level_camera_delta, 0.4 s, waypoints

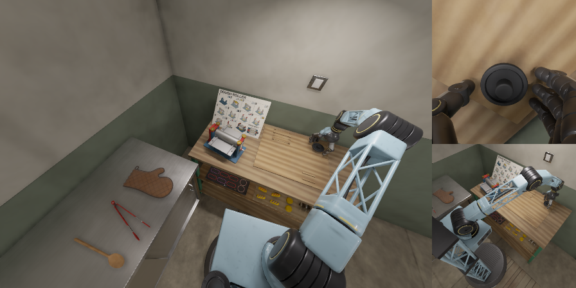R 791 854 657, -1 100 0, -18 -1 98, 98, tips 0 -62 176, 30 59 178, 0 59 178, -30 59 178. Base. Head 17 52. Camera 1766, 1 79 62, 100 -1 0

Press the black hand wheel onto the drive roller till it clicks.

R500507501500500500495t500504500i500497500m500497500r500497500 B500500500 E499500
